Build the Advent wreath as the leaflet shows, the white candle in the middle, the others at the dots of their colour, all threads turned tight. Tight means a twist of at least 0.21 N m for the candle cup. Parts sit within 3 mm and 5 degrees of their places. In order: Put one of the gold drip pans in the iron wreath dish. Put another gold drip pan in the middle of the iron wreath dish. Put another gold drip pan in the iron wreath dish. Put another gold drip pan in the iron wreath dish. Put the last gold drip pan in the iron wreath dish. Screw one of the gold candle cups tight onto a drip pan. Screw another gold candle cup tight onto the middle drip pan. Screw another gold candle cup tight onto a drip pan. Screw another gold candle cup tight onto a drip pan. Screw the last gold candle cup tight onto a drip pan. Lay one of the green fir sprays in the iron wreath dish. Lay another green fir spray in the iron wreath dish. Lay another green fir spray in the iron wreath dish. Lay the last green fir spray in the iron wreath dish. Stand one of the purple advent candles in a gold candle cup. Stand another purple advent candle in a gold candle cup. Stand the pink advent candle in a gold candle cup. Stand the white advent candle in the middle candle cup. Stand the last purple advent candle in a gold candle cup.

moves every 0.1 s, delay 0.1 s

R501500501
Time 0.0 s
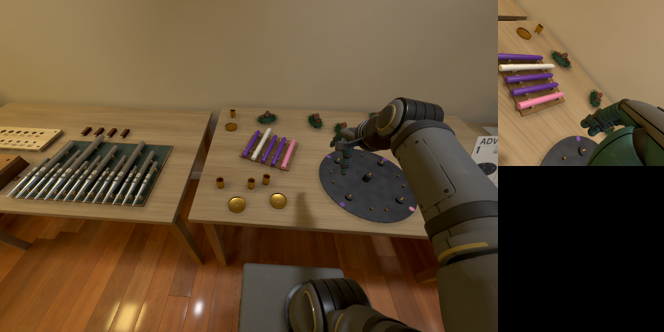C548 R560590339500600500506500600081t513490603i518589604m503590605e544549236 E503549

E489500
E465499
E434498
E412498
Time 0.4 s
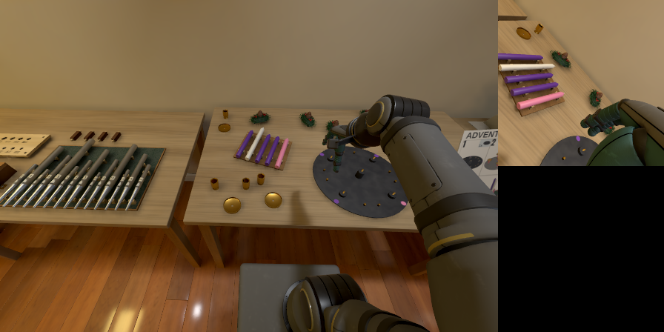C548 R552590343500600500499500600081t513490603i518589604m503590605e544549239 E499549

E411498
E434498
hold
hold
